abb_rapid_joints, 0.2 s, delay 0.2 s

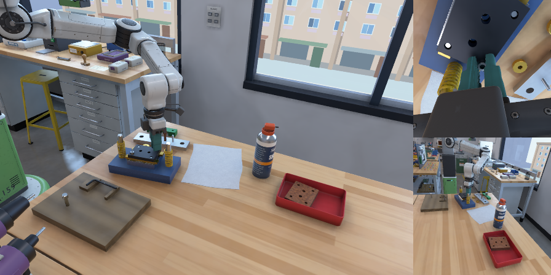R joints -57 81 107 91 -81 -74 95, 796 75 91, 0 0 -100, -75 66 0, 11. Torso joints 594. Base. Camera 1281 -687 667, -31 80 -51, 92 38 4
MoveAbsJ [-56.6,81.2,106.5,90.7,-80.7,-73.9,94.5], vmax, fine, tool0;
g_MoveTo 11.4;
Set_torso [593.9];
Set_base [0.0,0.0,0.0];

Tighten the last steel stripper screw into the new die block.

MoveAbsJ [-55.8,83.2,109.1,90.5,-82.6,-71.2,148.6], vmax, fine, tool0;
g_MoveTo 21.4;
